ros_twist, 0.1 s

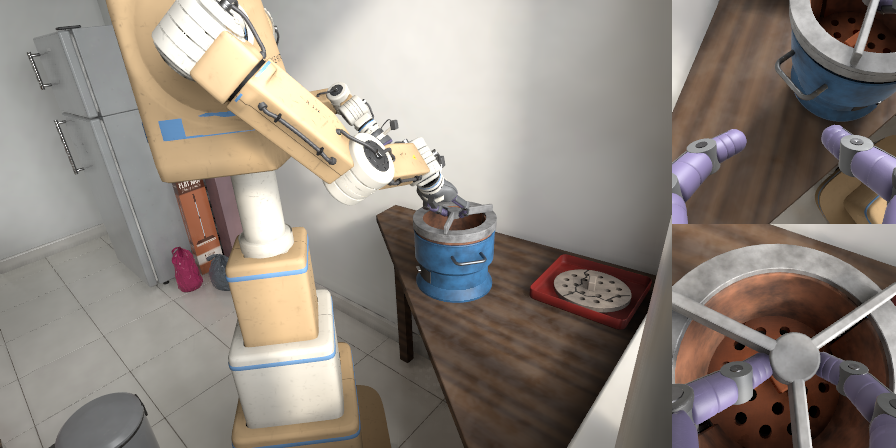R 461 71 206, 43 47 -77, 81 -57 11, 23, tips 0 -14 142, 0 26 147. L 384 271 255, 53 -37 -77, -57 -82 0, 50, tips 0 33 146, 0 -33 146. Base. Camera 176 -908 682, -1 90 -43, 99 -5 -11

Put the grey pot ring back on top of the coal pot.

right_twist: {linear: {x: 0.000, y: 0.000, z: 0.000}, angular: {x: 0.00, y: 0.00, z: 0.00}}
right_gripper: {position: 0.010}
right_thumb: {thumb_x: 0.000, thumb_y: -0.105, thumb_z: 0.055}
right_index: {index_x: 0.000, index_y: 0.166, index_z: 0.070}
left_twist: {linear: {x: 0.000, y: 0.000, z: 0.000}, angular: {x: 0.00, y: 0.00, z: 0.00}}
left_gripper: {position: 0.050}
left_thumb: {thumb_x: 0.000, thumb_y: 0.000, thumb_z: 0.000}
left_index: {index_x: 0.000, index_y: 0.000, index_z: 0.000}
cmd_vel: {linear: {x: 0.000, y: 0.000}, angular: {z: 0.00}}
